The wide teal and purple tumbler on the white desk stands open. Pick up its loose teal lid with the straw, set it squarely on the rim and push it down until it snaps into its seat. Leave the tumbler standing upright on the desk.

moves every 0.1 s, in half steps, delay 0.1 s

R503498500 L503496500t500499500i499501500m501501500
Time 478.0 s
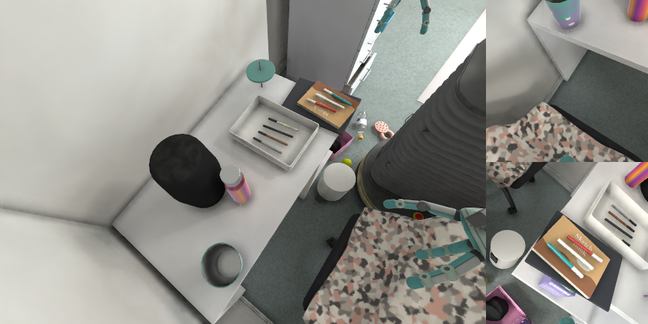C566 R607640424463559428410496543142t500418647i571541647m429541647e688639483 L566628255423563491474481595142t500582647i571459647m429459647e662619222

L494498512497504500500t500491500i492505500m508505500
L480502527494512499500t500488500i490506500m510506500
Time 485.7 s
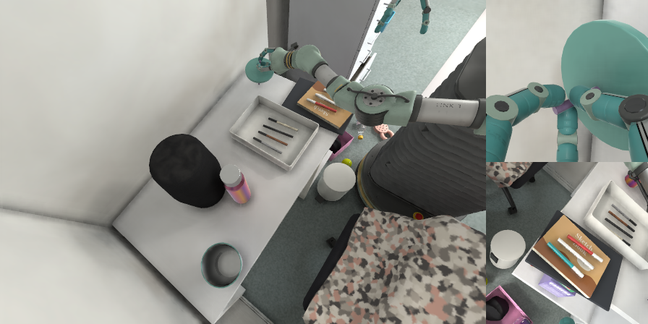C566 R607640424463558428410496543142t500418647i571541647m429541647e689638483 L496677438430547554563577514007t500511646i510495646m489494647e574640346

L504476495
L503454490
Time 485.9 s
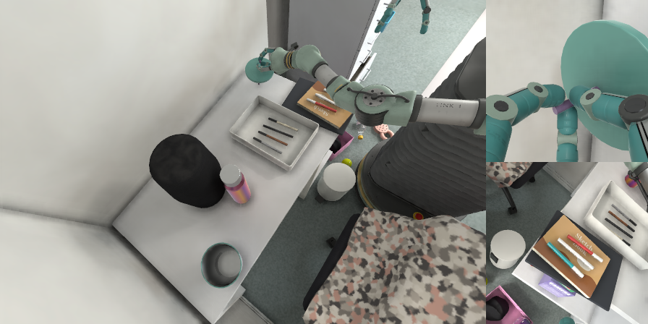C566 R607640424463558428410496543142t500418647i571541647m429541647e689638483 L496677438430547554563577514007t500511646i510495646m489494647e574640346

L501422484500498500500
L499402476
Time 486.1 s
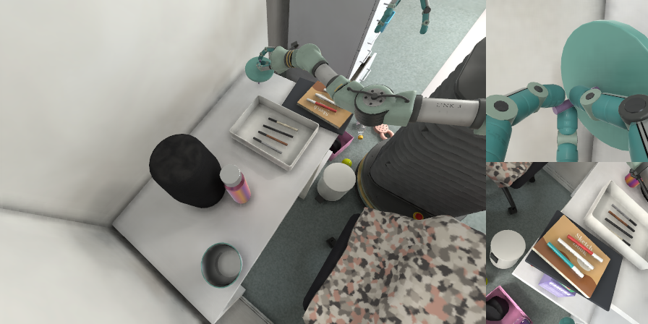C566 R607640424463558428410496543142t500418647i571541647m429541647e689638483 L496673438430547554563577514007t500511646i510495646m489494647e573637344

L498384467499494498500e480446470
L495374456499494498500e478438467
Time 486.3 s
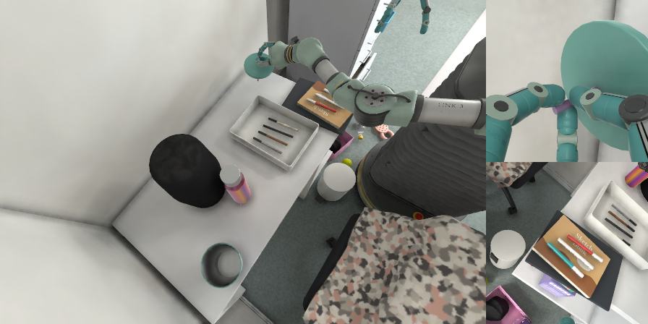C566 R607640424463558428410496543142t500418647i571541647m429541647e689638483 L495664436430547553563577515007t500511646i510495646m489494647e571632341

L494370445498492497500e479424458
L490374433498490497500e478410457
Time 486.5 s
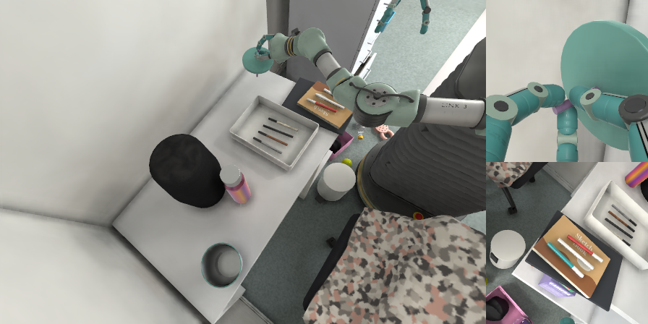C566 R607640424463558428410496543142t500418647i571541647m429541647e689638483 L495654432429548552563576516007t500511646i510495646m489494647e568627337

L489380421498488497500t500497499i496500499
L486388413498486497500
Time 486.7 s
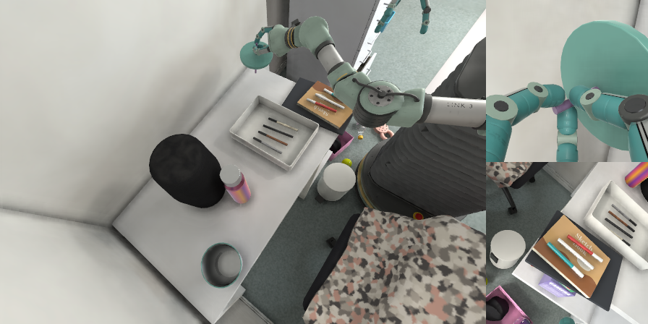C566 R607640424463558428410496543142t500418647i571541647m429541647e689639483 L494643426428549549563576517007t500511646i510495646m489494647e567619332

L486394406496486495500
L485402399496486495500
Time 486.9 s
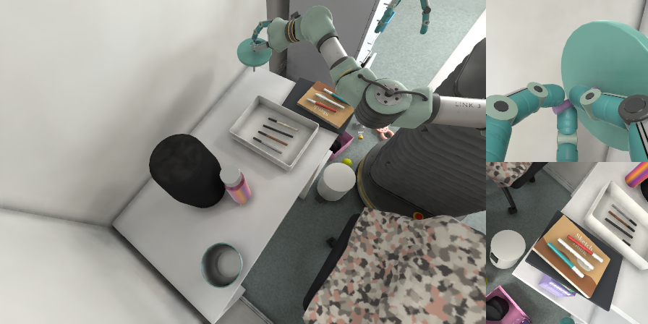C566 R607640424463559428410496543142t500418647i571541647m429541647e689639483 L492634419426550546563575519007t500511646i510495646m489494647e566613327

L483410393496484495500
L481418387496482495500
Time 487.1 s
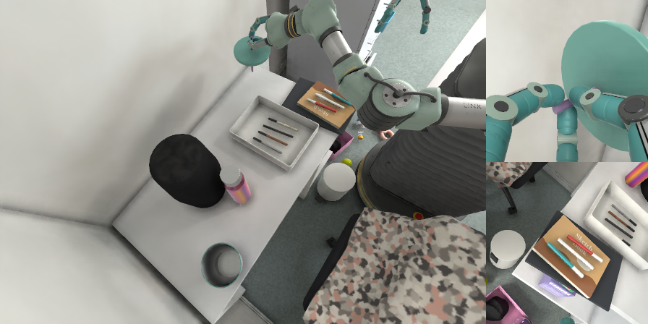C566 R607640424463558428410496543142t500418647i571541647m429541647e689639483 L491626410425551542563575521007t500511646i510495646m489494647e565608321

L481424383496482495500
L481432380495482494500
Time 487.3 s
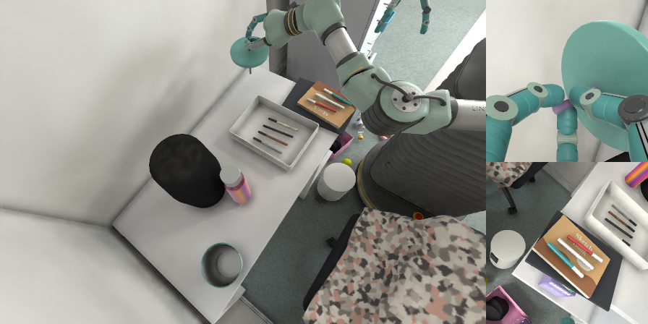C566 R607640424463558428410496543142t500418647i571541647m429541647e689639483 L489620401424552538563574524007t500511646i510495646m489494647e566603316

L482438377495482494500
L479444374495480494500
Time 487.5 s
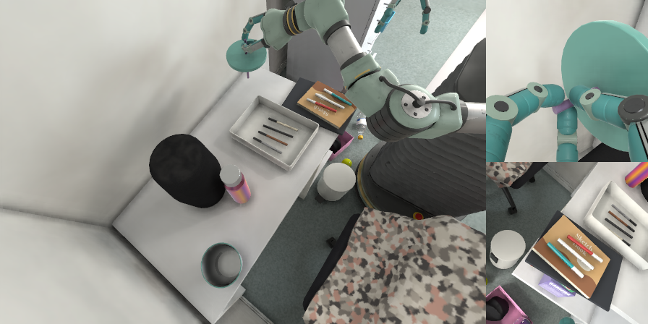C566 R607640424463559428410496543142t500418647i571541647m429541647e689639483 L487614390423554533563573526007t500511646i510495646m489494647e566600310

L480450371496480495500
L478456369496480495500
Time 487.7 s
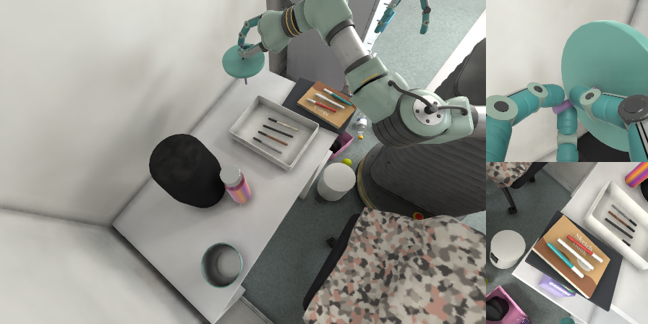C566 R607640424463559428410496543142t500418647i571541647m429541647e689639483 L485610380422556528563573528007t500511646i510495646m489494647e567597304

L478462369496480495500
L479468367498480497500
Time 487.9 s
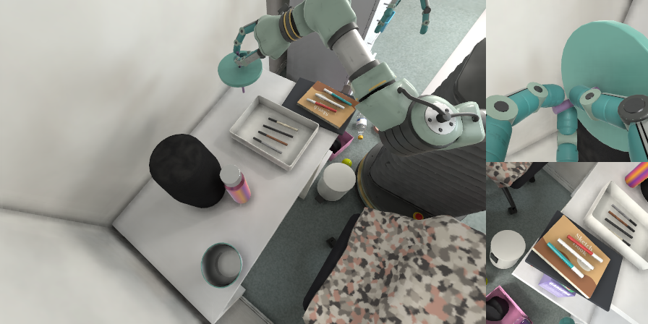C566 R607640424463559428410496543142t500418647i571541647m429541647e689639483 L483607368421557523562572532007t500511646i510495646m489494647e568595299

L479472367499480498500
L479476364500480500500
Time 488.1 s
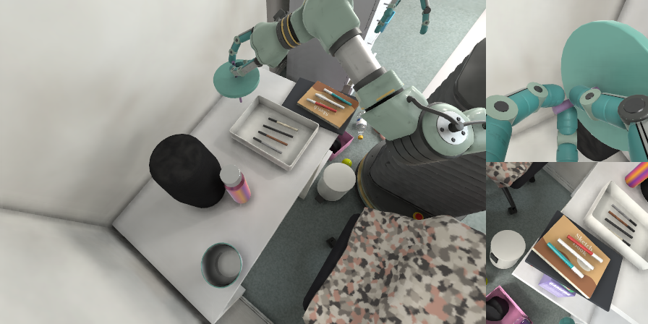C566 R607640424463559428410496543142t500418647i571541647m429541647e689639483 L481604357421558518561571535007t500511646i510495646m489494647e569595293

L480482365500478500500
L479488364500478500500
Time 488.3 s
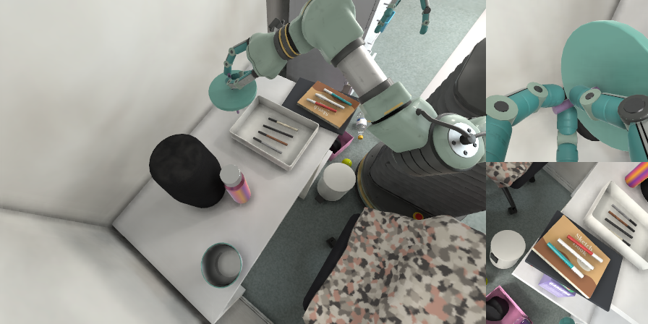C566 R607640424463559428410496543142t500418647i571541647m429541647e689639483 L479603345420558514559571538007t500511646i510495646m489494647e571595288

L480494365500478500500
L480496365500480500500
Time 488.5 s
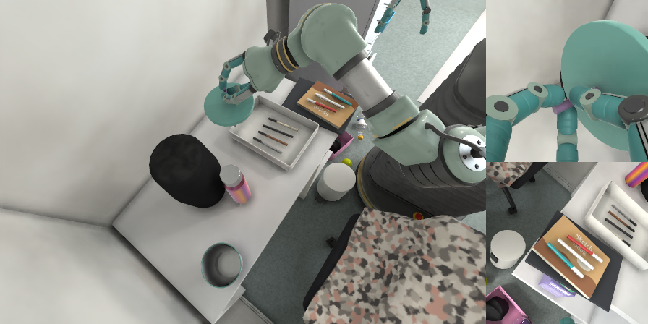C566 R607640424463559428410496543142t500418647i571541647m429541647e689639483 L477602334419559509556571542007t500511646i510495646m489494647e572595283

L480500365498480501500
L480504365498480501500
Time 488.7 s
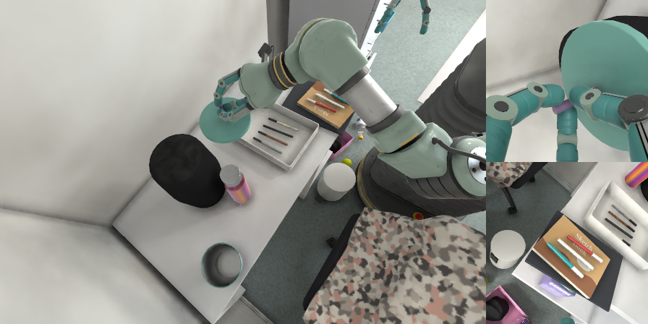C566 R607640424463559428410496543142t500418647i571541647m429541647e689639483 L475602322419559504554571545007t500511646i510495646m489494647e574596279

L480510365498478501500
L480516365500478500500
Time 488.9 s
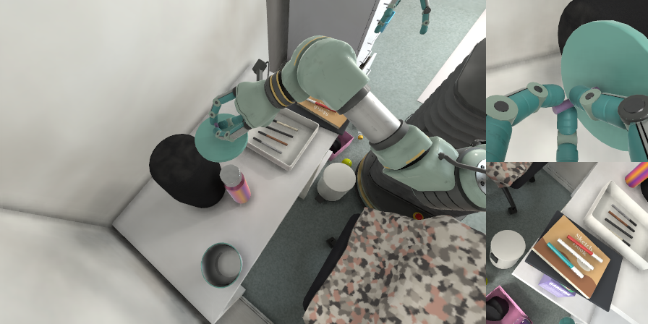C566 R607640424463559428410496543142t500418647i571541647m429541647e689639483 L473603310419558499551572548007t500511646i510495646m489494647e575597275

L482522367500478500500
L480528368500480500500
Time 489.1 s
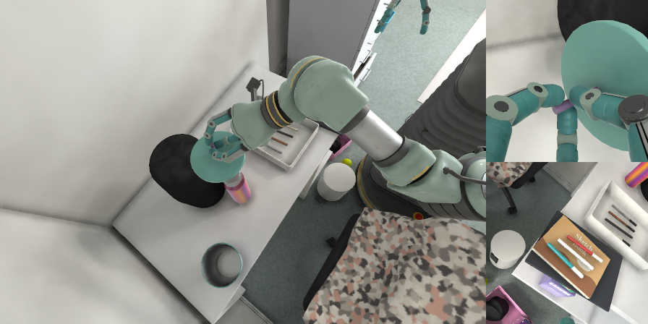C566 R607640424463559428410496543142t500418647i571541647m429541647e689639483 L471605299419559494548571551007t500511646i510495646m489494647e576598272

L481534370500480500500
L481540373500482500500
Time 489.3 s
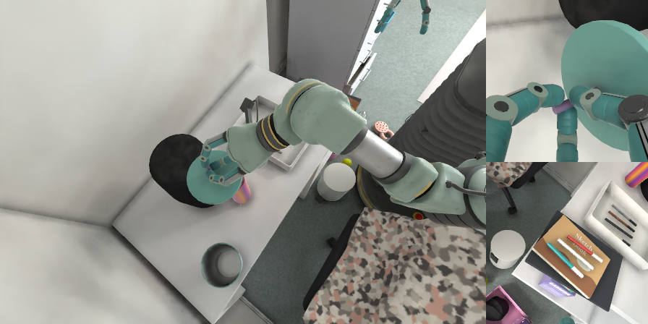C566 R607640424463559428410496543142t500418647i571541647m429541647e689639483 L469607287420559489545571554007t500511646i510495646m489494647e577600270

L482548374500480500500
L483554379498482501500
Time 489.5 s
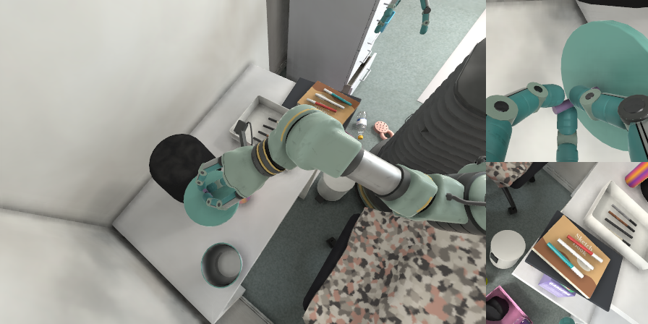C566 R607640424463559428410496543142t500418647i571541647m429541647e689639483 L467611276421559485542571556007t500511646i510495646m489494647e578602268

L484564383498482501500i496499499m507504496
L485572389498484501500
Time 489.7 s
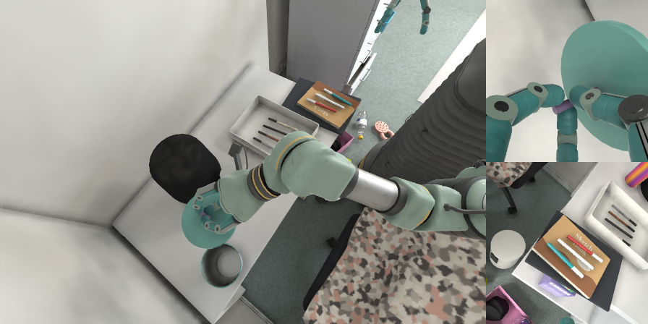C566 R607640424463559428410496543142t500418647i571541647m429541647e689639483 L465616266422559480539571558007t500511646i510495646m489494647e578604268

L488576402500484500500
L491576420500488500500t500498499i497500499
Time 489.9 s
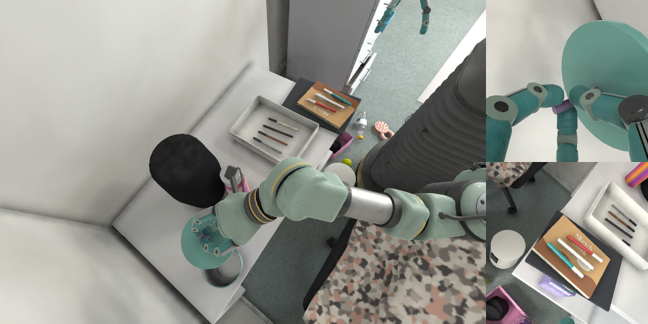C566 R607640424463559428410496543142t500418647i571541647m429541647e689639483 L463623256423559477536571560008t500511646i510494647m489494647e577606268

L495566442500490500500m506503497
L498552460
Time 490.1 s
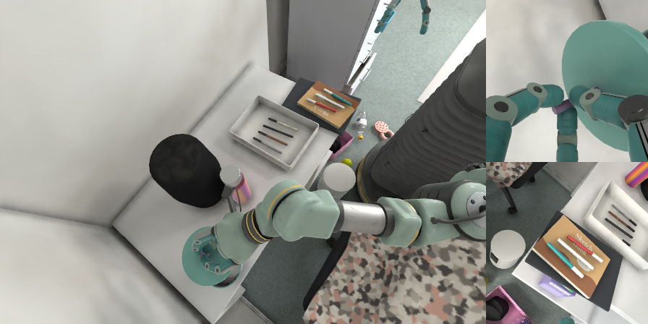C566 R607640424463559428410496543142t500418647i571541647m429541647e689639483 L462630250424559474534571562008t500511646i510494647m489494647e576608269

L502530479500496503500
L503512490
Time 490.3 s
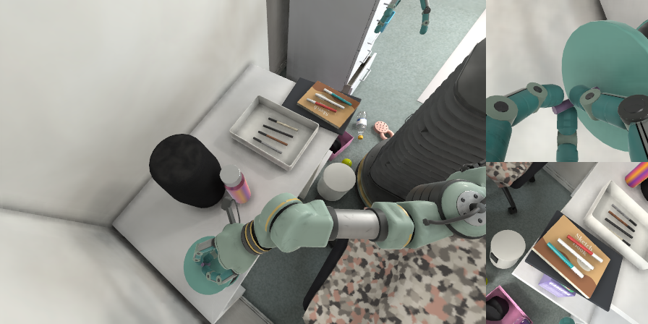C566 R607640424463559428410496543142t500418647i571541647m429541647e689639483 L461634246424559472533571562008t500511646i510494647m489494647e576610269

hold
L506496501500500500500
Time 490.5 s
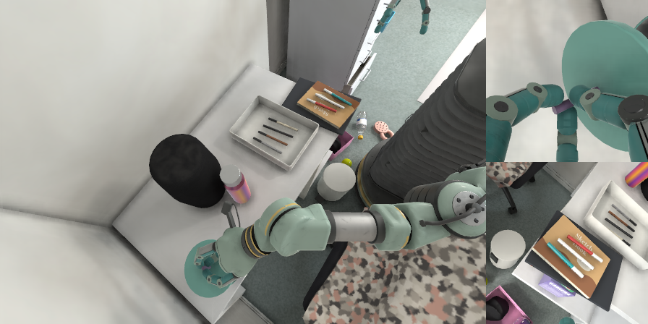C566 R607640424463559428410496543142t500418647i571541647m429541647e689639483 L461636245424558472532572562008t500511646i510494647m489494647e576611269

hold
L504498502
L502512503
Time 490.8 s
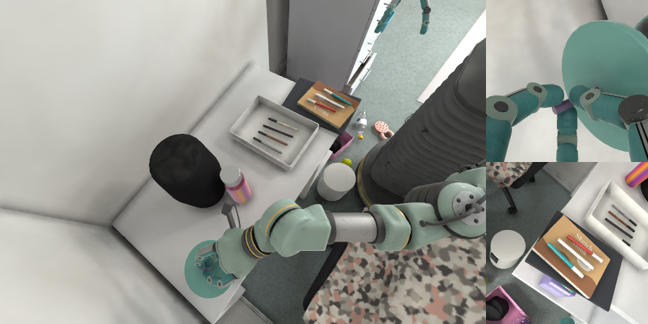C566 R607640424463559428410496543142t500418647i571541647m429541647e689639483 L461636245424558472532572562008t500511646i510494647m489494647e576610269

L501532504
L502556506
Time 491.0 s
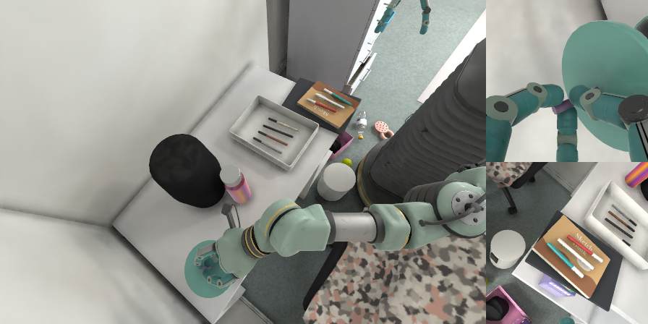C566 R607640424463559428410496543142t500418647i571541647m429541647e689639483 L461637245424559472532571562008t500511646i510494647m489494647e576611269

L501576504
L502590503
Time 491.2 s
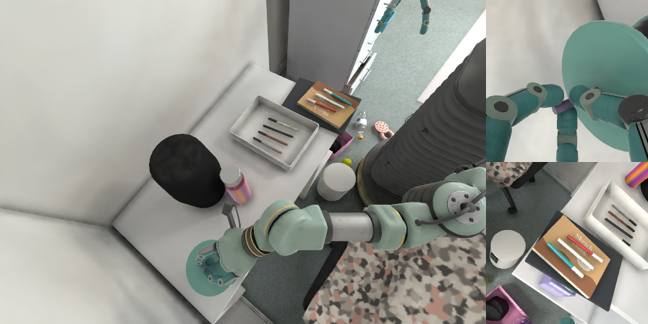C566 R607640424463559428410496543142t500418647i571541647m429541647e689639483 L461642246424558472532572562008t500511646i510494647m489494647e576614269

L504594502
L505586504
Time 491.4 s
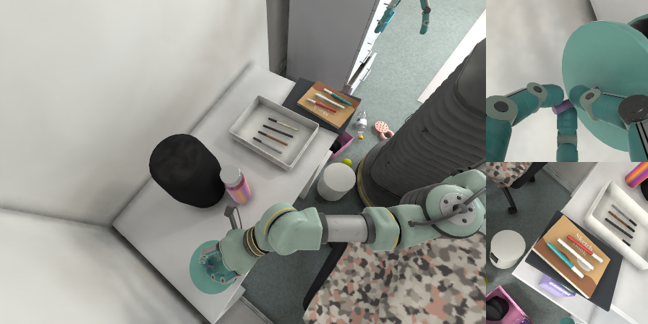C566 R607640424463559428410496543142t500418647i571541647m429541647e689639483 L460650246424558472532572562008t500511646i510494647m489494647e576618269

L506574501
L507554502
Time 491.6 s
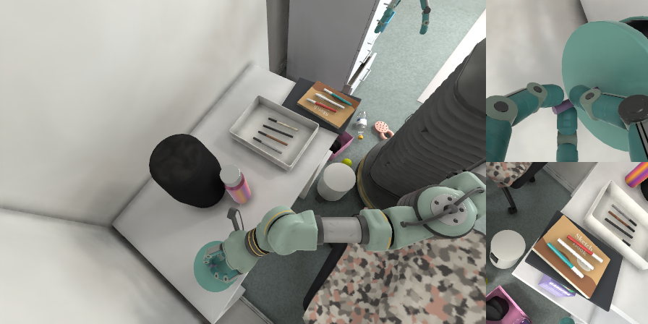C566 R607640424463559428410496543142t500418647i571541647m429541647e689639483 L460658246424558472532572562008t500511646i510494647m489494647e576621269

L506540501
L506526501
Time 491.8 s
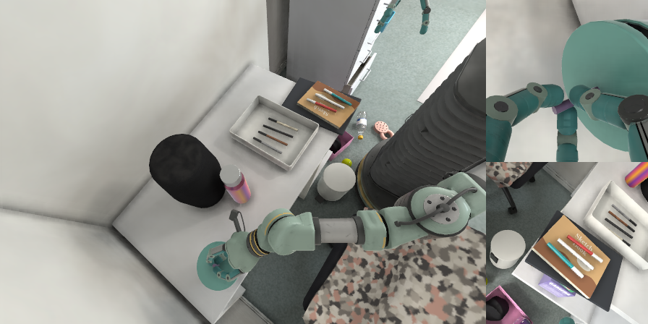C566 R607640424463559428410496543142t500418647i571541647m429541647e689639483 L460663246424558472532572562008t500511646i510494647m489494647e576623270

L504518502
hold
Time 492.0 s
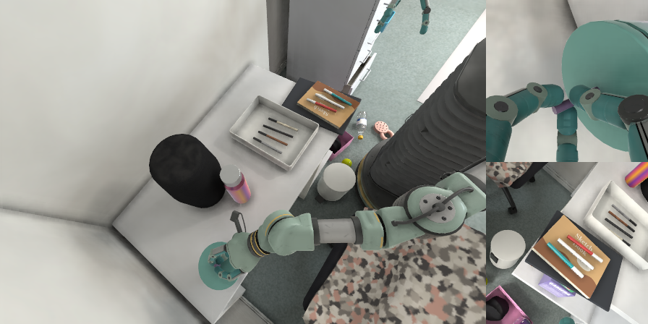C566 R607640424463559428410496543142t500418647i571541647m429541647e689639483 L460666246424558472532571562008t500511646i510494647m489494647e575624270

hold
hold
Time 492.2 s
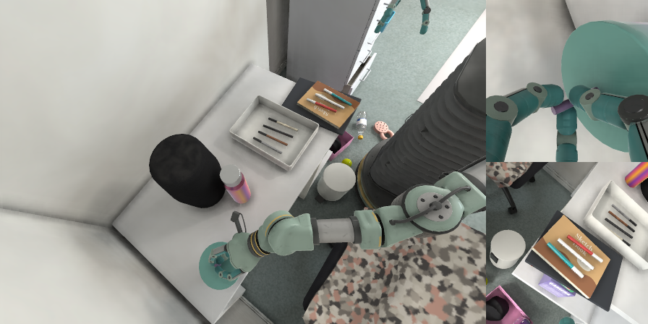C566 R607640424463559428410496543142t500418647i571541647m429541647e689639483 L460666246424558472532572562008t500511646i510494647m489493647e575624271

L506500501i496501498
Li495501498m507505496
hold
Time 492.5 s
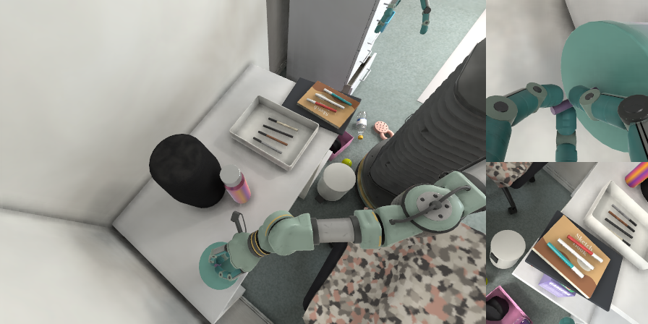C566 R607640424463559428410496543142t500418647i571541647m429541647e689639483 L460667246424558472532572562007t500510646i510493647m489493647e575624271

Li496501498m505504497
L506502501t500499500i499500499m502501499
L506508501t500501500i501500500m499500500
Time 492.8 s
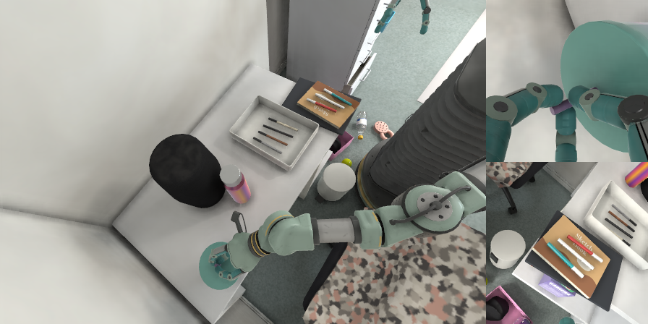C566 R607640424463559428410496543142t500418647i571541647m429541647e689639483 L460667246424558472532572562008t500510646i510493647m489492647e575624271

L506512501t500503500i502499500m498499500
L504514502t500505500i503499500m497499500
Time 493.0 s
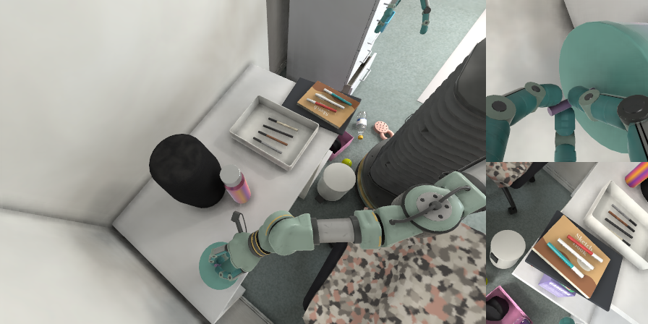C566 R607640424463559428410496543142t500418647i571541647m429541647e689639483 L460668246424558472532572562010t500511646i512493647m488491647e575625271

L504512502t500505500i503498500m496498500
L504508502t500506501i504498500m496499500
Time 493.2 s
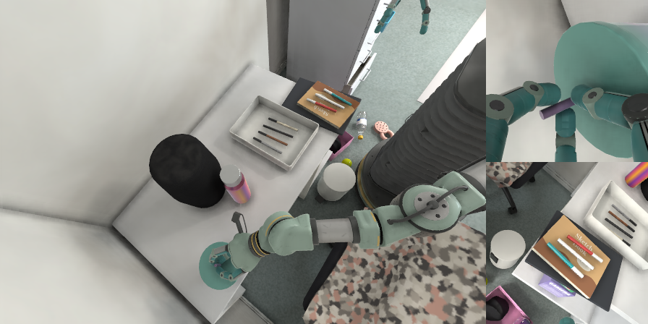C566 R607640424463559428410496543142t500418647i571541647m429541647e689639483 L460670246424559472532571562015t500514646i513492647m486491647e575626271

L506508501
L506508501
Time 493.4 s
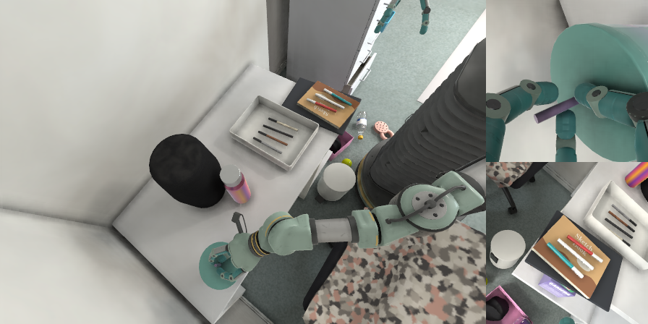C566 R607640424463559428410496543142t500418647i571541647m429541647e689639483 L460670246424558472532571562019t500516646i515491647m484490647e575626272

L506512501t500503501
L506514501t500505502
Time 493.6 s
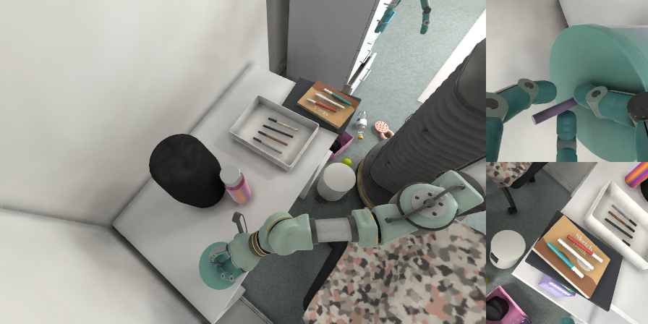C566 R607640424463558428410496543142t500418647i571541647m429541647e689639483 L460671246424558472532572562018t500514645i516490647m484490647e575627272

L506516498t500507502
L506520498t500510504
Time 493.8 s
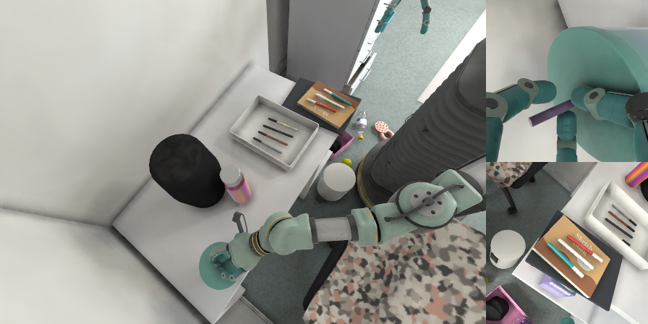C566 R607640424463558428410496543142t500418647i571541647m429541647e689639483 L460671247423558472532571562017t500512644i516490647m484490647e575627273

L505524496t500511504
L503528498t500513505
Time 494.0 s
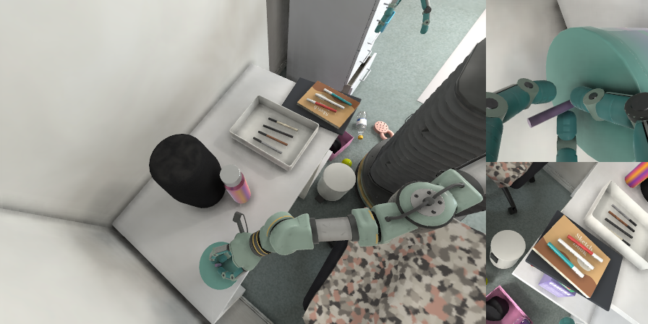C566 R607640424462558428410495543142t500418647i571541647m429541647e688639483 L461672247423558473532571563017t500511643i516490647m484490647e575627273

L502532496t500516506
L501536494t500518506
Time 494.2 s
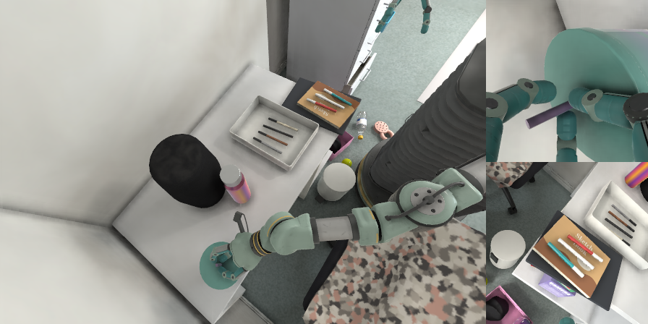C566 R608640425462558428410495543142t500418647i571541647m429541647e688639483 L461672247424559473532571563016t500510643i516490647m484490647e574628273

L499502496499500498500t500521507
L498502494t500523507
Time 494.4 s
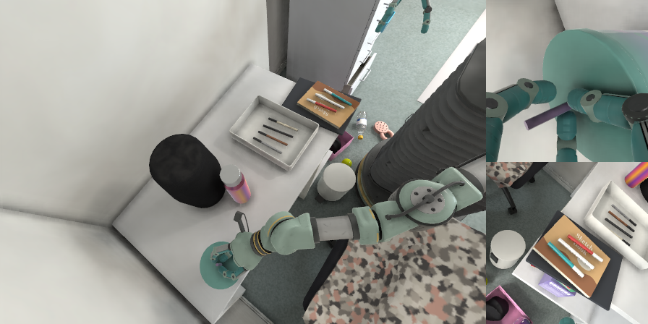C566 R608640425462558428410495543142t500418647i571541647m429541647e688639483 L461672247424559474533570564015t500509642i516490647m484490647e574628274

Lt500526508
Lt500524507
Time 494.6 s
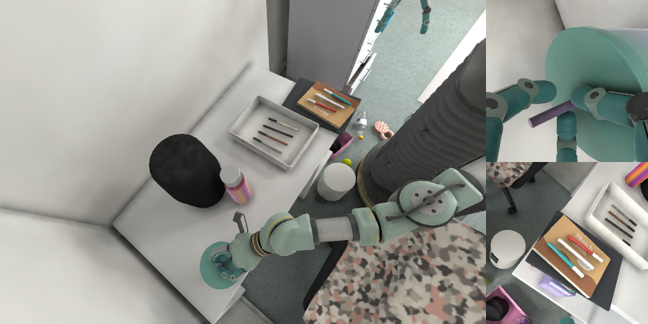C566 R607640424463559428410496543142t500418647i571541647m429541647e688639483 L460671246424559474533570564018t500513644i516490647m484490647e574627273

L504508499t500525507
L506510501497500500500t500525507
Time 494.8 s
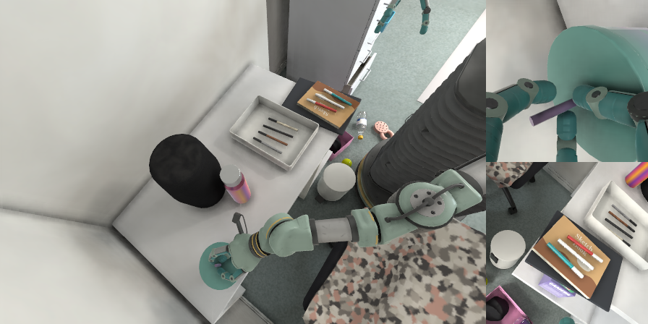C566 R607640424463558428410496543142t500418647i571541647m429541647e688639483 L460671246424559473532570563019t500515645i516490647m484490647e574627273

L504512502t500525507
hold
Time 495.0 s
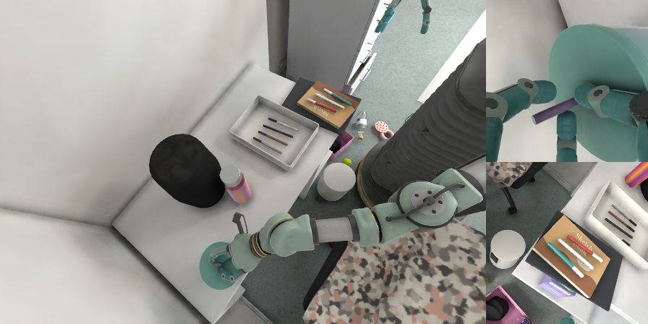C566 R607640424462558428410495543142t500418647i571541647m429541647e689639483 L461671246423558473532571563020t500516645i516490647m484490647e575627273

L503512500t500526507
L503494500498500497500
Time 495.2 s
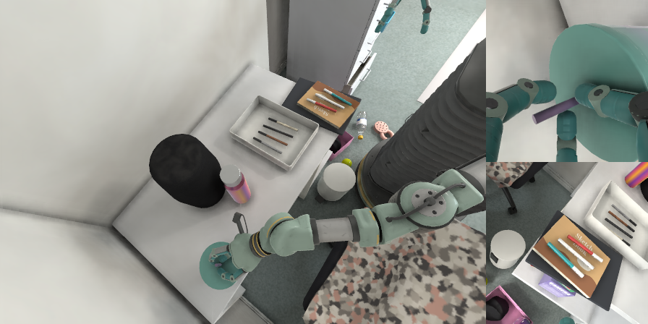C566 R607640424462558428410495543142t500418647i571541647m429541647e689639483 L461670246423558473532571563020t500517645i516490647m484490647e575627273

L504468502t500526506
L505432504496500501500t500525506
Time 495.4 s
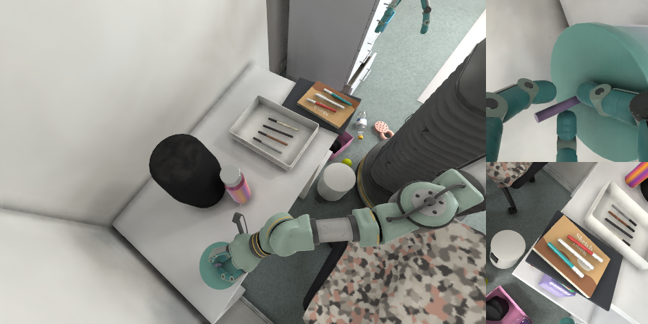C566 R607640424463558428410496543142t500418647i571541647m429541647e688639483 L461669246424559472532571562025t500523648i516490647m484490647e575626272

L508400504496500508500t500521503i501499500m499500500
L519374506493500515500t500520499i509495500m491495500
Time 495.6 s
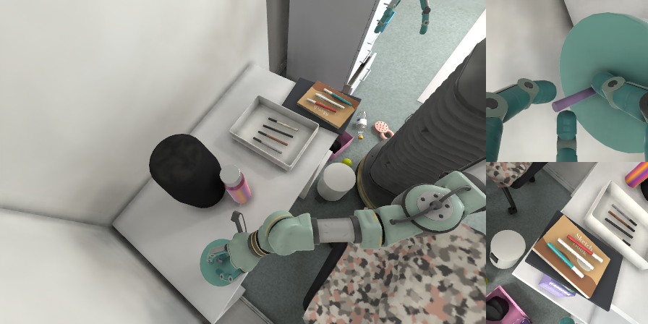C566 R606640424463559428410496543142t500418647i571541647m429541647e688639483 L460662246423558472532572562037t500541651i516490647m484490647e576622269

L532362509493500520500t500501496i514492500m486492500
L553374515493500520500t500492496
